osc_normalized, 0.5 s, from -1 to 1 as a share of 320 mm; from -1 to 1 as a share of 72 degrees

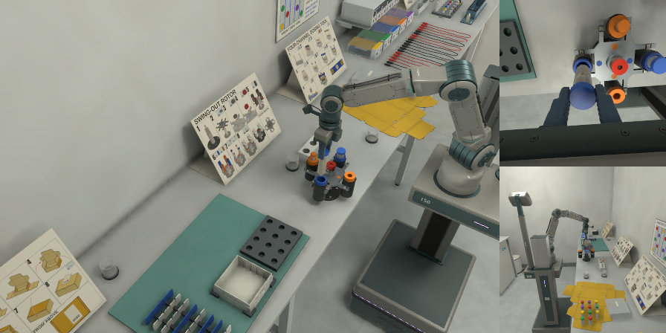R 363 -412 1062, 0 -1 -100, -100 0 0, 32. Base. Camera 1440 39 2083, -59 -42 -69, -57 82 -1

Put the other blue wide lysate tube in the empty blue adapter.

[-0.002, 0.008, -0.062, 0.000, 0.000, 0.000, 0.47, 0.000, 0.000, 0.000]
